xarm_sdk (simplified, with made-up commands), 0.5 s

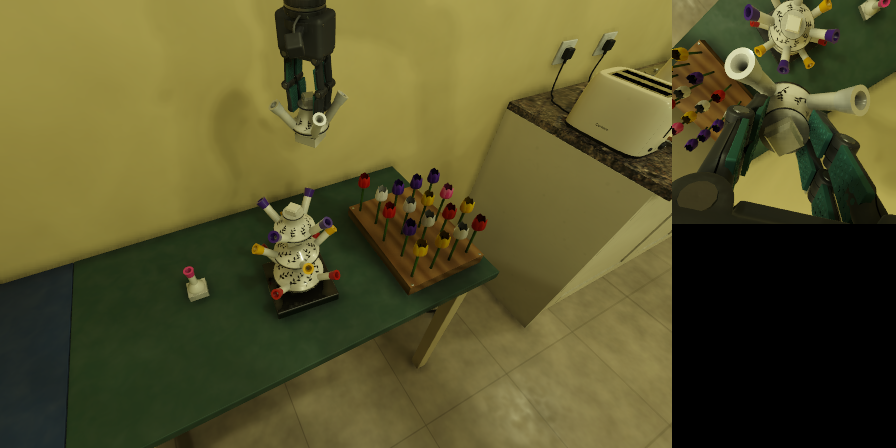R 870 -345 426, 4 -7 -100, 99 14 3, 40. Base. Camera 506 109 706, 38 -58 -72, -82 -57 3
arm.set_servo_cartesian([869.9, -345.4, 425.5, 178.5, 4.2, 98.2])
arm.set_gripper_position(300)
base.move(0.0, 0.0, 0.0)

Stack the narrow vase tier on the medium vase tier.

arm.set_servo_cartesian([840.3, -262.3, 365.4, 180.4, 0.5, 101.6])
arm.set_gripper_position(7)
